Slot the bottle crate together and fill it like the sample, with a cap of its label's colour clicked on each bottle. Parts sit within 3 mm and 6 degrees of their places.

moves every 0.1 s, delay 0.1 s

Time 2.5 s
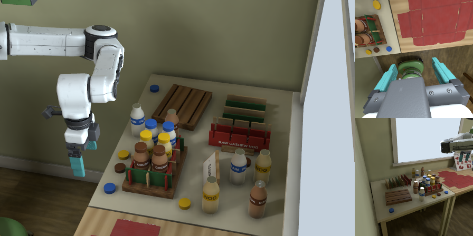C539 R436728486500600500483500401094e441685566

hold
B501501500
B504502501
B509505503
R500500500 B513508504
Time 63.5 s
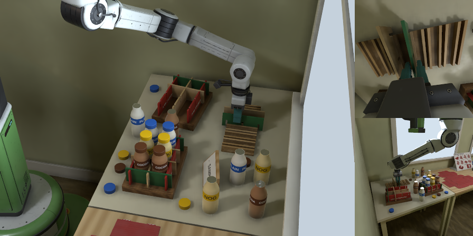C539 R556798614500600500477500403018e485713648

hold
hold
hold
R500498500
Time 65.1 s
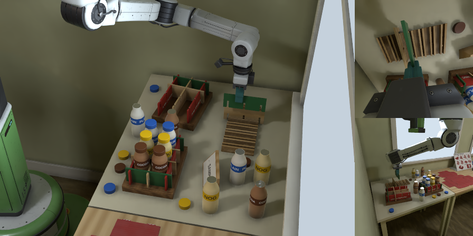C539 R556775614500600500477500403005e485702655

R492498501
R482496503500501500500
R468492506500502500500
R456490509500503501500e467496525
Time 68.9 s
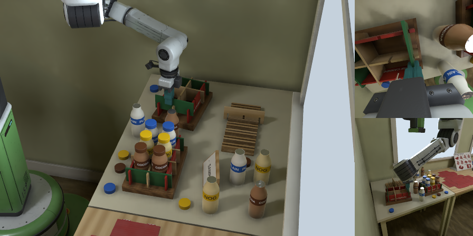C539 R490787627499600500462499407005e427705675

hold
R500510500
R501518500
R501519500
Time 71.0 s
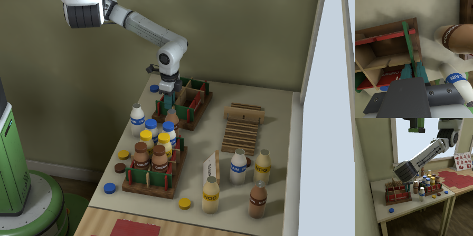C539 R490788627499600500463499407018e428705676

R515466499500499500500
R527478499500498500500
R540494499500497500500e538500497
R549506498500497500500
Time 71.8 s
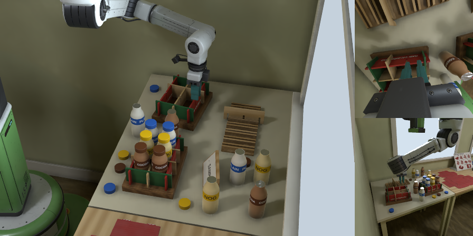C539 R521780626499600499469499405018e457706670

R554513499500497499500e543504479
R553513499501497499500e543502477
R551513499501497499500e541502475
R548512499500497499500
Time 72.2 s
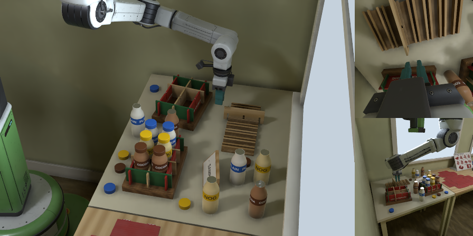C539 R544786625499600500474499404018e475707660

R537508500500497499500
R524505500
R511503500
R504501500
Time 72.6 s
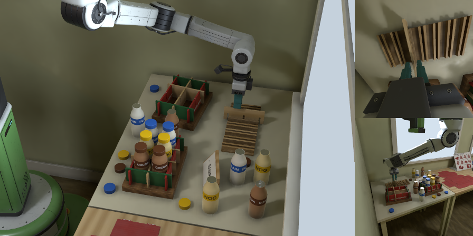C539 R558789624499600499477499403018e484708653

R500500501
hold
hold
hold
R500510500
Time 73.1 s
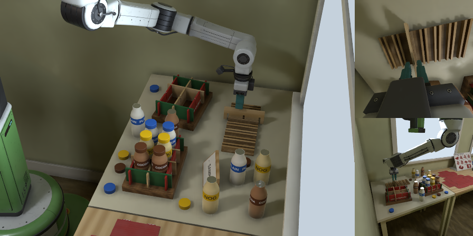C539 R558789624500600500477500403018e484708653

R500519500
R499521500
R500516500
R500510500
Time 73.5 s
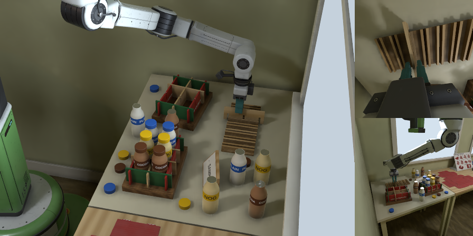C539 R558796625500600500477500403018e484712650

R500503500
hold
R500499500500500500482
hold
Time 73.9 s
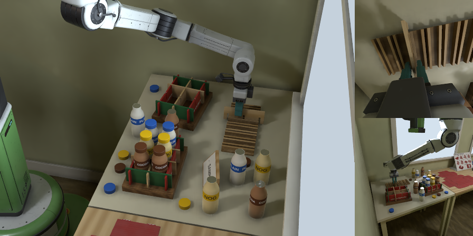C539 R558798625500600500477500403018e484713649

hold
hold
hold
hold
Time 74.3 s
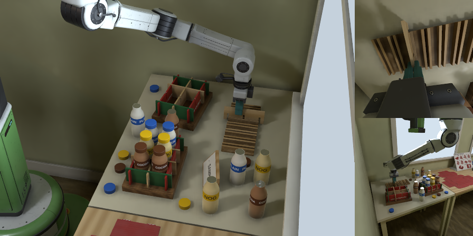C539 R558798625500600500477499403005e484713649

R500499500
R500492500
R500483500e500490507
R500470500e499483512
R499460499500500500500e498480514
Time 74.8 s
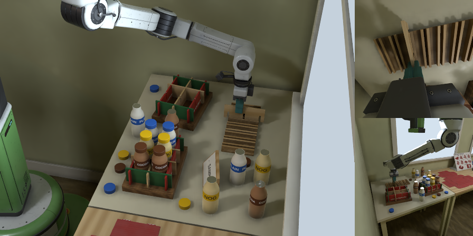C539 R558793625500600500477500403005e484709652

R500458500
R500464500
R499476500
R500486500
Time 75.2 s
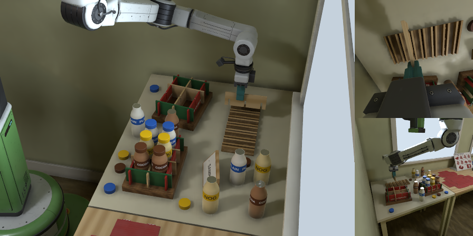C539 R558777624500600500477500403005e483702656

R500494500
hold
hold
hold
R492498502
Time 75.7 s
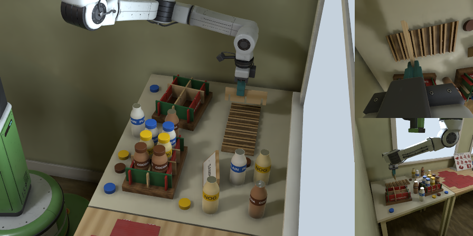C539 R558775625500600500477500403005e483701657

R483496504500501500500
R470492508500502500500e475496520
R458490511500503500500e466494525
R451489513500503500500
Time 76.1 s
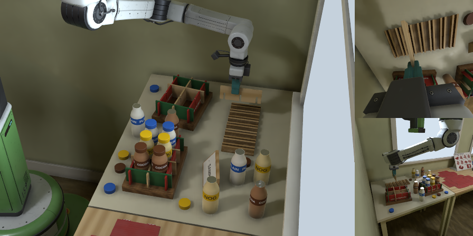C539 R549773627500600500475500403005e473700665

R448490513500504501500
R446493514500504501500
R446497514500504501500e448496520
R446500514499504500500e448495516
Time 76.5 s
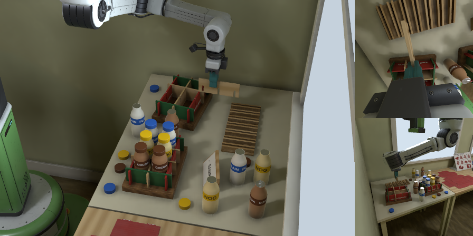C539 R527769633500600500470500405005e453699674

R446502514499504501500
R448504513500503501500
R452505512500503501500
R464504510500503500500
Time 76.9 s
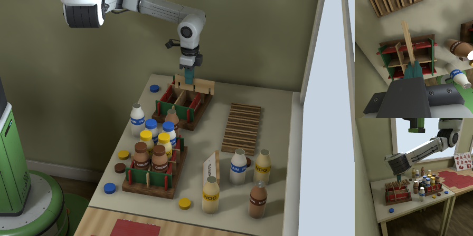C539 R505771639500600500465500406005e430698678

R477503507
R489502503
R496500500
hold
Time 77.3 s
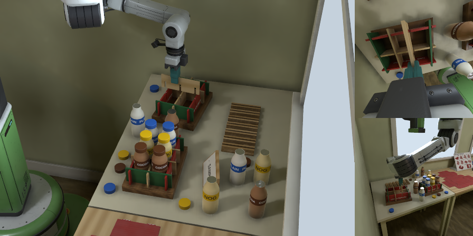C539 R496772641500600500463500407005e423698678

hold
R500510500
R500520499
R500521499
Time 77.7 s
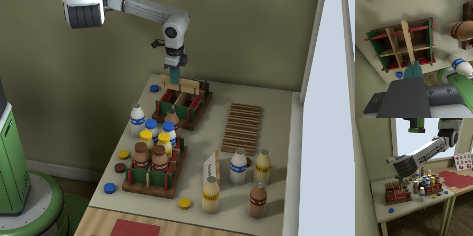C539 R496775641500600500463500407005e423700677

R500518500
R500522500e502508497
R500526500
R499520500
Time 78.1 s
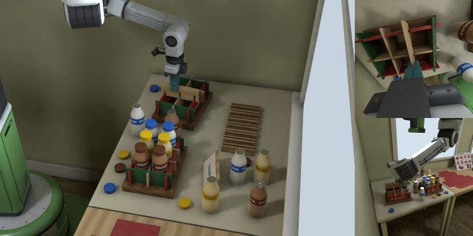C539 R496783641500600500463500407005e424704676

R499509499
hold
hold
R500509499
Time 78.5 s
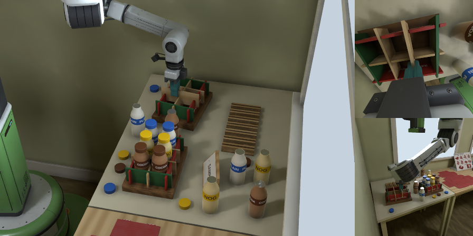C539 R496787641501600500463500407005e424705675

R500518499
R500519499
R500515499
hold
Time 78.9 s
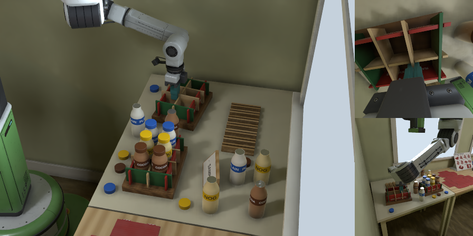C539 R496793641500600500463500407005e425708674

R500504499
hold
hold
R500502499500500500513
R500500499
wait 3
